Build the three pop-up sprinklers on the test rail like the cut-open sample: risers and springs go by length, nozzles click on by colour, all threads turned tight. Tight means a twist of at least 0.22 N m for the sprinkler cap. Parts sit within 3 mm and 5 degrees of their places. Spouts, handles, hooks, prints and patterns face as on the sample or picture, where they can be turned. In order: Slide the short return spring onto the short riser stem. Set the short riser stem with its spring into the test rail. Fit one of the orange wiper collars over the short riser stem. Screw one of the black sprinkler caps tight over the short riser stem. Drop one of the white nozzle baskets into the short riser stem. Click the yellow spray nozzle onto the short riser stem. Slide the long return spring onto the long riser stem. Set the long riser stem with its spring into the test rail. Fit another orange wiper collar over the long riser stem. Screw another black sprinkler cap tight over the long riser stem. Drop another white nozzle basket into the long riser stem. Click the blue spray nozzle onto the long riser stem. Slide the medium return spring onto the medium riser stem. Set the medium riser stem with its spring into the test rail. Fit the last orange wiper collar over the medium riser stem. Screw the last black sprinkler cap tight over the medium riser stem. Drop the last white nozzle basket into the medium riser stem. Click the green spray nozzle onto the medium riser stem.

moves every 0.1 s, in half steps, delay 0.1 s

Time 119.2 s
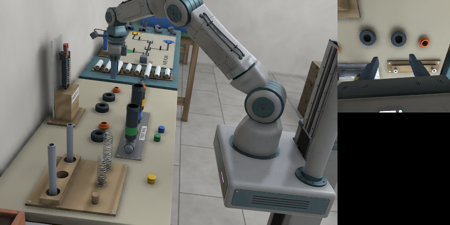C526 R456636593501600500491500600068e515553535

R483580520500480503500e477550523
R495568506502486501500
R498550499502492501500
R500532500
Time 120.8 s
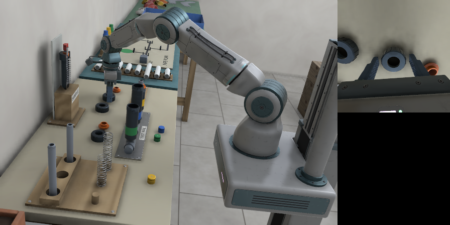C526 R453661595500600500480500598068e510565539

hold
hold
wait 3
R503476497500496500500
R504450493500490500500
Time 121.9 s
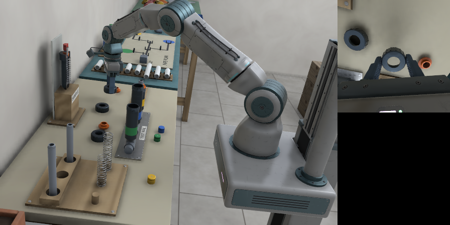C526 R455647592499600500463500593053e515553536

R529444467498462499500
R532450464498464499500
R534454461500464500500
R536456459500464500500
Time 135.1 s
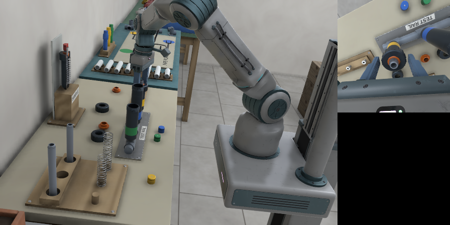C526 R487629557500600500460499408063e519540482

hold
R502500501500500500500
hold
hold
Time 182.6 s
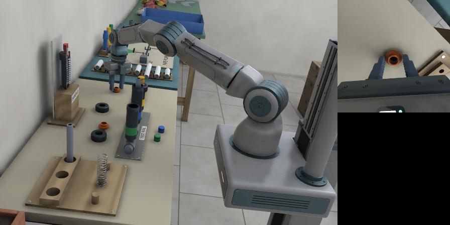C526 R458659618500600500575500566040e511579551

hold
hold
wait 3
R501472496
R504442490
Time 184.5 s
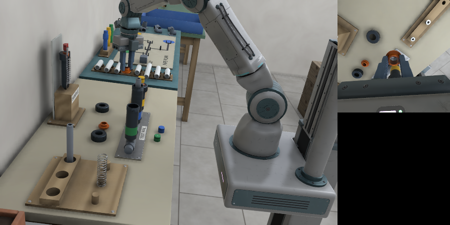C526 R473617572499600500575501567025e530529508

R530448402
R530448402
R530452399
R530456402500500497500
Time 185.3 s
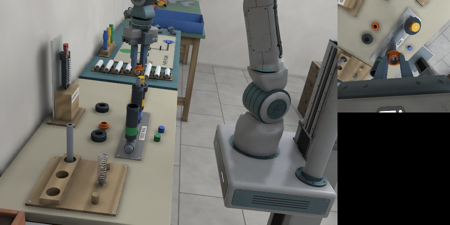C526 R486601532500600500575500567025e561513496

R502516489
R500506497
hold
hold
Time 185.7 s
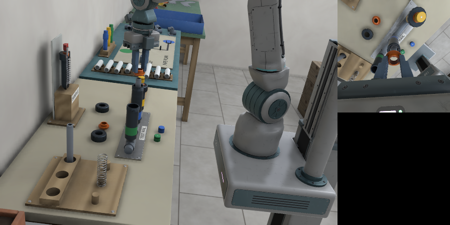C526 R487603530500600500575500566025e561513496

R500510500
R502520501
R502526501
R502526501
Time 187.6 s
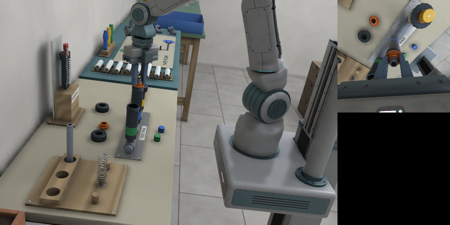C526 R487615530499600500575500566025e556515495

hold
hold
hold
R500492500
R497472503500496500500
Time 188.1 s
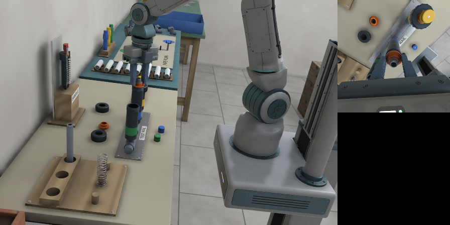C526 R486614530499600500575500566035e556515495

R491460513500490500500
R478466528500482500500
R463486542501474498533
R452512551500468500500
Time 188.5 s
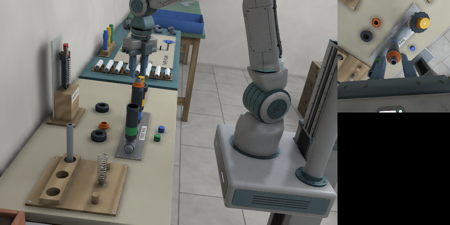C526 R483607534499600500568500573035e553516496

R448532556500466500500
R449542559500464500500
R451548556500464500500
R453550554500464500500
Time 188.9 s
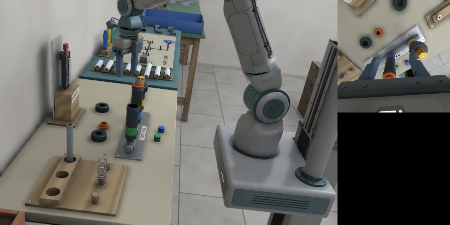C526 R472614546500600500547500588068e537524501

R453550554500464503500
R453550554500462503500
R455554551500462500500
R457558550500464500500
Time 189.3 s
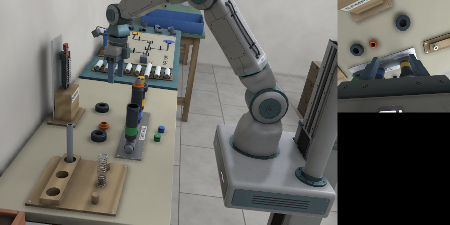C526 R462625557500600500521500598068e524534510

R460564545502464501500
R467568540502464501500
R472572532502466501500
R479574521499470502500e469548526
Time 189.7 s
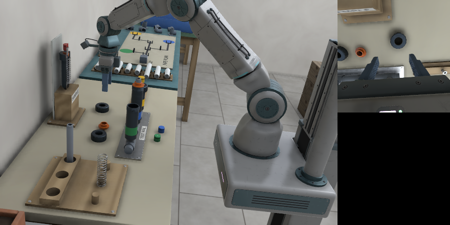C526 R453639566500600500494500600068e515545519

R488566514499476502500
R495550509502488501500
R497530503
R498514499
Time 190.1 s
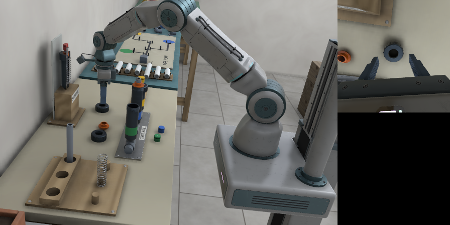C526 R451652569500600500480500598068e511552522

R498504499500500500500
R500500500
hold
R500506500
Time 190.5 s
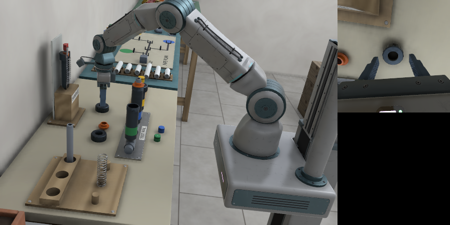C526 R450653569500600500480500598068e511552522

R498522499
R500534497
R501534498
R502524501
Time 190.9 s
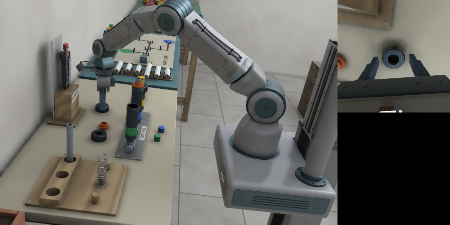C526 R450659569500600500480500598068e509555523

R502512501
R500504500
hold
R500500500500500500479
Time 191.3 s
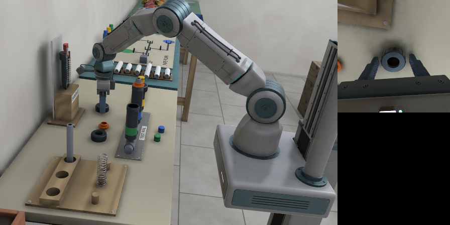C526 R450661569500600500480500598068e509556523

hold
hold
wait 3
R501474498500498500500
R503448497500492500500
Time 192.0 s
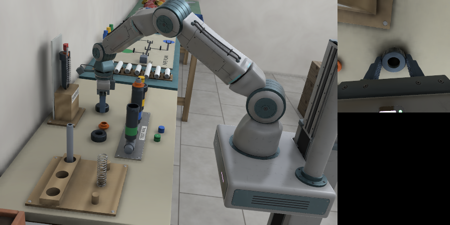C526 R450661569500600500480500598053e510555523

R505434494500480500500
R507434492500468500500
R509434489500462500500
R513434485500462500500
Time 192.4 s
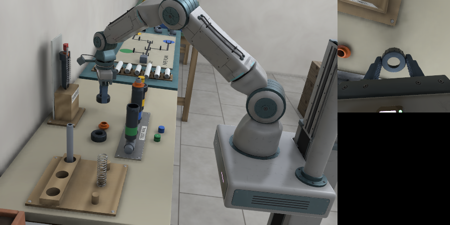C526 R452647568500600500463500593053e515546522

R516438482500462500500
R518440479498462499500
R521442476498462499500
R524442473500462500500
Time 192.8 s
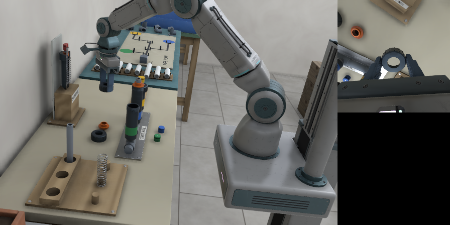C526 R455633564500600500438500579053e523537520

R526446467500462500500
R529448467500462500500e540460479
R530452465500462500500e541462477
R532454464498462499500
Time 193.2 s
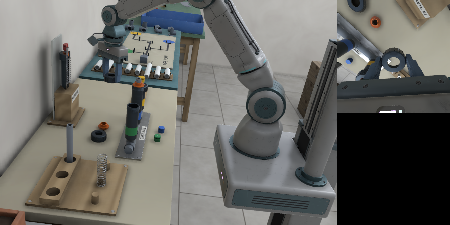C526 R461622557500600500419499558053e533528516

R534456461498462499500
R536458459500462500500
R537460458500462500500
R537462458500462500500
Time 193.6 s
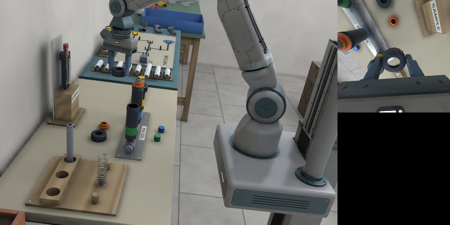C526 R469612549500600500405500532053e544521512

R537464461498462499500
R538464459498462499500
R540466458500462500500
R540470455500462500500
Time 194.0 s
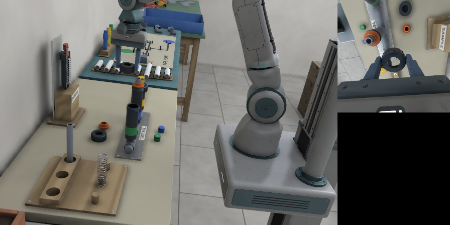C526 R477605540500600500400500504053e555515508

R540482455500466500500
R537498458498472499500
R525516471498484499500
R512526486500494500500
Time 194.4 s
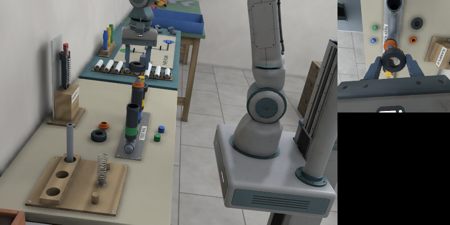C526 R486602531500600500402500481053e564512506

R504520495
hold
hold
hold
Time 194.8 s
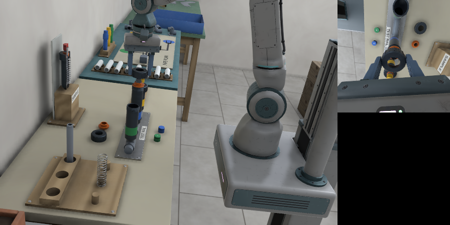C526 R487605530500600500402500480053e564512505

R497508500
R497516500
R497518500
R500520500
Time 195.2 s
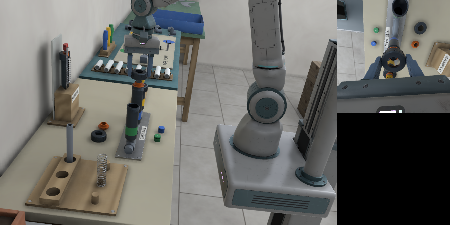C526 R486608530500600500402500480053e562513506

R500526500
R500532500
R500532500
R502528501
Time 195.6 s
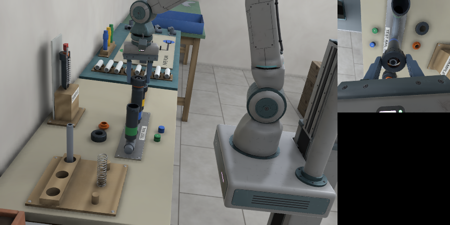C526 R486614530500600500402500480053e560514506

R502516501
R500506500
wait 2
R500506500500544500500
R500506500500586500500
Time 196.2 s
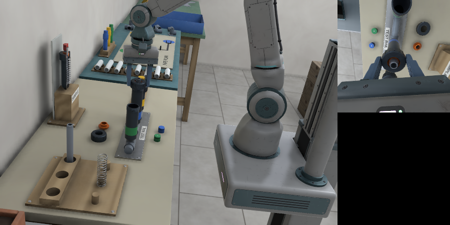C526 R486616530500600500401500483053e559514506

R500506500500604500500
R500506500500606500500
R500506500500606500500
R500506500500606500500
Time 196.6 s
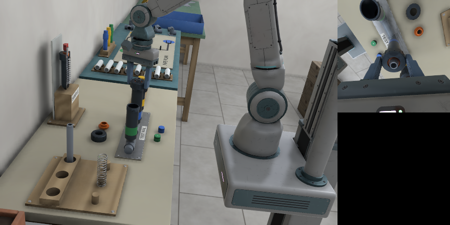C526 R486616530500600500417500555053e559514505

R499506502500606497500
R499506502500606497500
R499506502500606500500
R499504502500606500500
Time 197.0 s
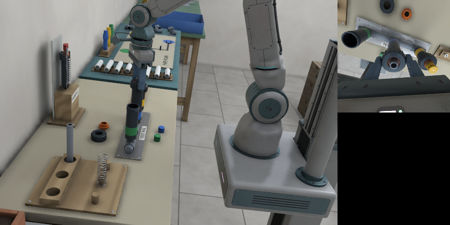C526 R486616530500600500479500598053e558514503

R499504502501606498500
R499504502500606500500
R499504502500606500500
R499504502501606498500
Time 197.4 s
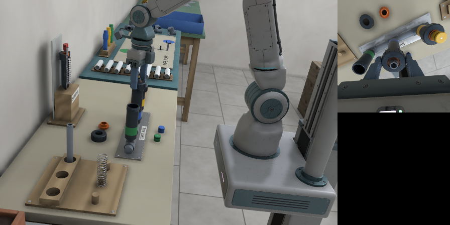C526 R486616530499600500554500584053e557514501

R499504502500606500500
R499504502498606499500e489504482
R499504502500606497500
R499502502501606498500
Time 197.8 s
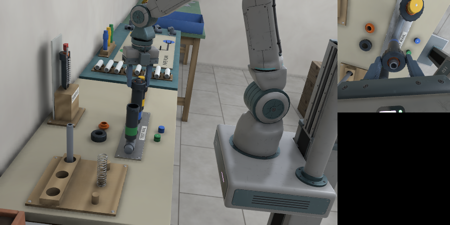C526 R486616530500600500597500522053e556515498

R499502502501606498500
R499502502501608498500
R499502502501608498500
R499502502500606497500
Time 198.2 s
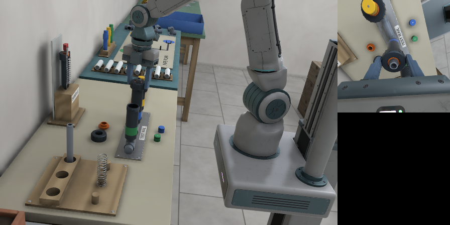C526 R486616530499600500585501447053e555515496

R499502502500606497500
R499502502500606497500
R499500502500606500500
R499500502500598500510
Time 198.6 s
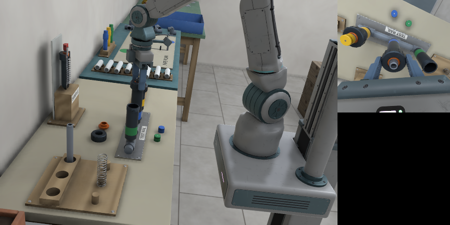C526 R487616530500600500524500403053e554516492

R499500502500564500500
hold
R502500501500504500500
hold
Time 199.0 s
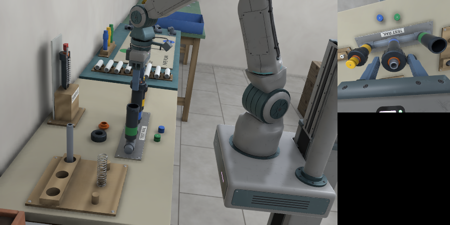C526 R486616530500600500486500401063e553516490

hold
hold
hold
R500500500500456500500
R500500500500412500500
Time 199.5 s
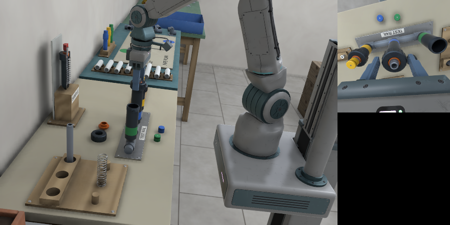C526 R486617530500600500498500400063e553516491

R500498500498394499500
R500500500498394499500
R499500502499394502500
R500500500499394502500
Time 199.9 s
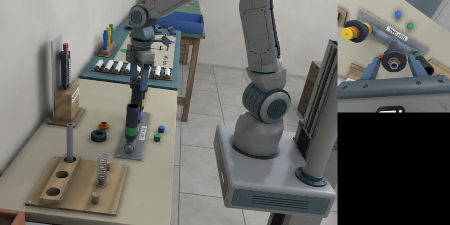C526 R486616530500600500569500428063e555515495

R500500500500392500500
R498500499500392500500
R498500499499394502500
R500500500499394502500
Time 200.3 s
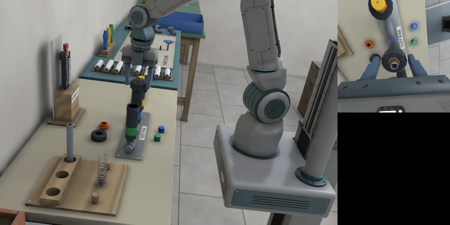C526 R486616530500600500600500499063e556515499

R500500500500392500500
R500500500500392500500
R500500500500394500500
R502500501500394500500
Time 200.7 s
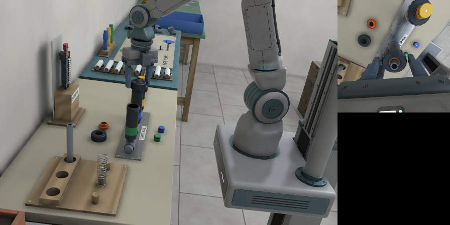C526 R486616530500600500570500571063e557514501

R500500500500394500500
R500500500500394500500
R500498500500392500500
R501498498499392502500
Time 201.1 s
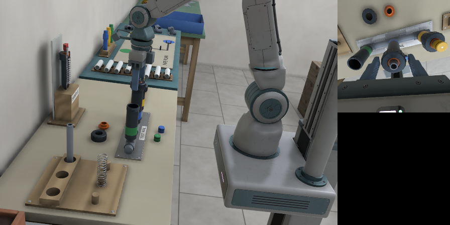C526 R486616530500600500499500600063e558514503

R501500498499394502500
R500500500500394500500
R500500500500392500500
R500500500500392500500
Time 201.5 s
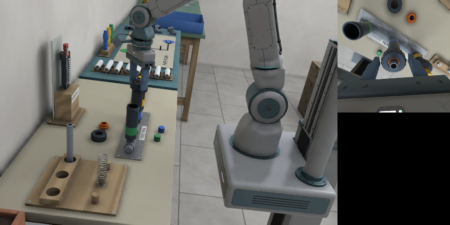C526 R486616530500600500428500569063e558514505

R500500500500394500500
R500500500500394500500
R500500500499392502500
R502500501499392502500e502500501
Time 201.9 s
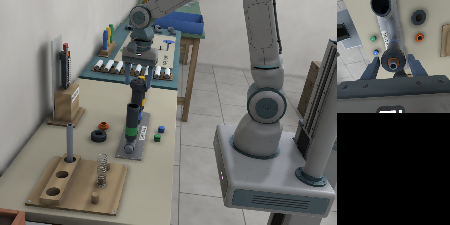C526 R486616530500600500400500496063e559514507

R502500501499394502500
R500500497500400500500
R500498500500436500500
R500498500500476500500
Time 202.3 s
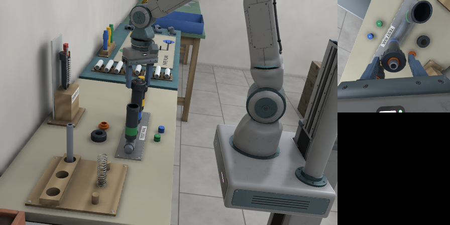C526 R486616530500600500424500435063e559514507

R500500500
hold
R500500500500500500484
hold
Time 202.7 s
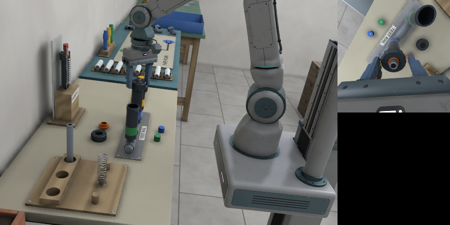C526 R486616530500600500425500434053e559514507

R500500500
hold
R500500500500500500494
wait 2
R500500500500544500500
R500500500500590500500
R500500500500606500500
